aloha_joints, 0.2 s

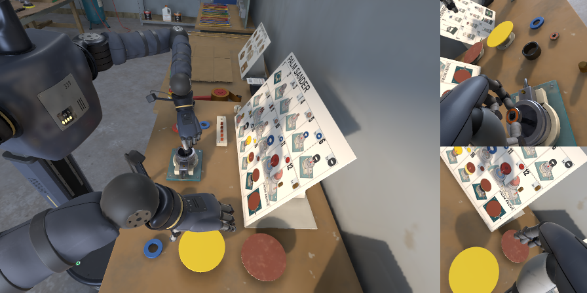R joints 95 59 -87 103 -90 60 -172, 564 -218 195, 0 0 -100, 79 61 0, 96, tips 15 -12 123, 21 106 124, 4 106 125, -13 107 122, -28 104 102. L joints 87 56 -97 128 73 -49 17, 420 103 86, -1 2 -100, -50 87 2, 11, tips 17 -29 106, 18 -64 108, 6 -45 63, -10 -43 56, -22 -42 51. Torso joints 683. Base. Camera 624 -430 656, -10 70 -70, 98 20 6
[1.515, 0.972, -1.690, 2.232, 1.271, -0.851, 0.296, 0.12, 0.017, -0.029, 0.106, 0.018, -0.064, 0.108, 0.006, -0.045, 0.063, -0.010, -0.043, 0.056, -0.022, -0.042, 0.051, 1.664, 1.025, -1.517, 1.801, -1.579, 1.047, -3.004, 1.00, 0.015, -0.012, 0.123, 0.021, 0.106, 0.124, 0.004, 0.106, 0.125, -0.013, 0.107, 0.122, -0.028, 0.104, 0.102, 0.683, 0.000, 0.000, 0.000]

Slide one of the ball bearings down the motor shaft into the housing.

[1.491, 0.967, -1.699, 2.223, 1.240, -0.836, 0.301, 0.00, 0.017, -0.032, 0.105, 0.019, -0.060, 0.106, 0.006, -0.045, 0.063, -0.010, -0.043, 0.056, -0.021, -0.042, 0.050, 1.664, 1.025, -1.517, 1.799, -1.578, 1.046, -3.006, 1.00, 0.015, -0.012, 0.123, 0.021, 0.106, 0.124, 0.004, 0.106, 0.125, -0.013, 0.107, 0.122, -0.028, 0.104, 0.102, 0.683, 0.000, 0.000, 0.000]
